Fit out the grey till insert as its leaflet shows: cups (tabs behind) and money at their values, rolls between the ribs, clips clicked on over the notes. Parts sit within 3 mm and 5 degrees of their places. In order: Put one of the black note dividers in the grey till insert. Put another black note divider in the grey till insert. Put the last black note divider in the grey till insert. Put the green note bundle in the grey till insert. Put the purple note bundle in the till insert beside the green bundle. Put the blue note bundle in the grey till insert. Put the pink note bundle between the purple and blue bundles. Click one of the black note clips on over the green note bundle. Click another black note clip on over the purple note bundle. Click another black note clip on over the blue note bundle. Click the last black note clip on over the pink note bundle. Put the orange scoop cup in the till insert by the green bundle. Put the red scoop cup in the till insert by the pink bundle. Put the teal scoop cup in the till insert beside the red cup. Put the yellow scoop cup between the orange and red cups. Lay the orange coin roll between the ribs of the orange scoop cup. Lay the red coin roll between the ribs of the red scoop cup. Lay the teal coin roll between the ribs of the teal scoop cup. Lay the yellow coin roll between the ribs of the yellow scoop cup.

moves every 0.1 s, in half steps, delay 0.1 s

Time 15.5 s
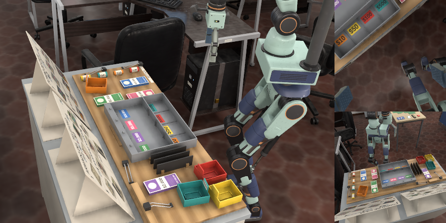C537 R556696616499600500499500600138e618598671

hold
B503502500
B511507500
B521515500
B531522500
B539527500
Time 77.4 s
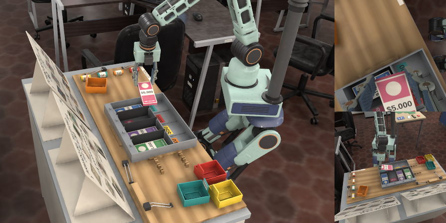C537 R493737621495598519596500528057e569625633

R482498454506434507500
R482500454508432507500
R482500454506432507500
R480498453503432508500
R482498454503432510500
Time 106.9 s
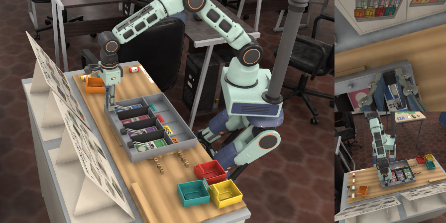C537 R460754601500600501459499591021e534650632

R500522500
R500524500
hold
R500516500
R500508500
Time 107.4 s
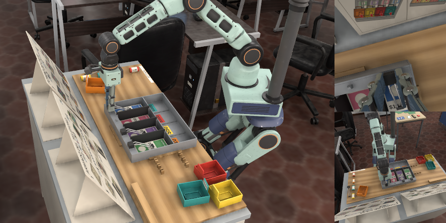C537 R460755601500600500459499591021e534650632

R500502500
R500498500
hold
hold
R500498500500500500511
hold
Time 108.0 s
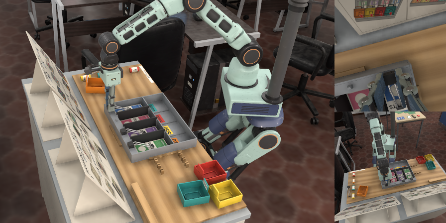C537 R460755601500600501459499591021e534650632

hold
hold
R500492500
R500478500
R500466511500510500500
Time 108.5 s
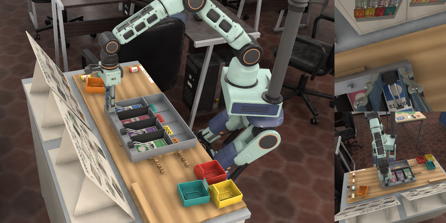C537 R460754601500600501459499591032e535649632

R496458531501528498500
R492466551502546496500
R490486563500560494500
R490502567500564494500
R491508570500566494500
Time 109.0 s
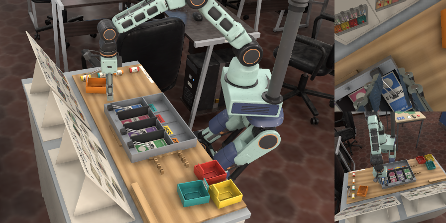C537 R459746610502600501490500599032e536647634

R492508568499566493500
R489508569498564495500
R488508571498566495500
R491508570498566495500
R490508567498564495500
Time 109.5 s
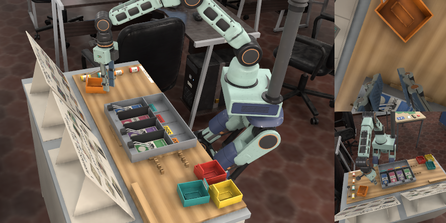C537 R457748630507600496551500586032e534649640

R489508569497566497500
R489508569494566498500
R491508570494564498500
R489508569494564498500
R489508569494566498500
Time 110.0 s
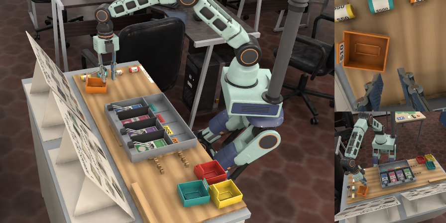C537 R454750649505599487592500540032e532651648

R488506571494566500500
R488506571496566500500
R489508569496566500500
R490508567495564502500
R489508569494566504500
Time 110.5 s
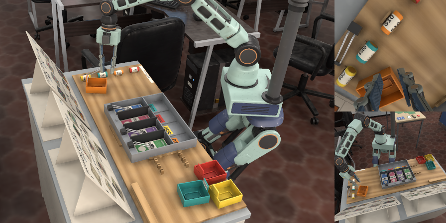C537 R451752668496598481598500478032e532652655

R489506569496564505500
R489508569497564503500
R490508567497562503500
R491508559498554504500
R494504541498540504500
